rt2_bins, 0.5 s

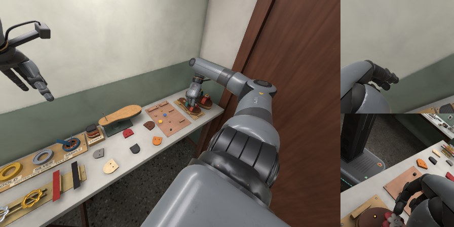R 350 -601 61, -7 -4 -100, -4 100 -4, 9, tips 17 27 108, 25 61 109, 6 44 68, -13 41 61. L 603 -52 340, 0 0 -100, -100 0 0, 96, tips 17 13 122, 29 -106 123, 6 -107 125, -18 -107 121. Camera 103 -63 538, 46 -55 -69, -77 -64 0

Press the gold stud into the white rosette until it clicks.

0 128 128 128 128 128 128 214 128 126 128 129 133 128 128 128 132 128 127 132 128 128 128 128 128 128 0 128 128 128 128 128 128 128 128 128 128 128 128
